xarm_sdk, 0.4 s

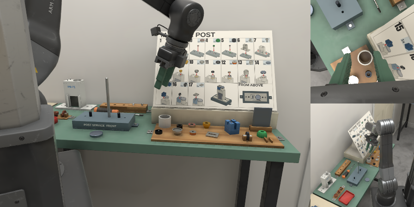R 162 -407 157, 30 20 -93, 57 -82 0, 36. Camera -490 -96 303, 88 -39 -28, -40 -91 -1
arm.set_servo_cartesian([162.2, -407.1, 156.9, 179.9, -21.4, 34.5])
arm.set_gripper_position(282)

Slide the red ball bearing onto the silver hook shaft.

arm.set_servo_cartesian([124.2, -471.8, 128.0, 179.7, -25.8, 3.3])
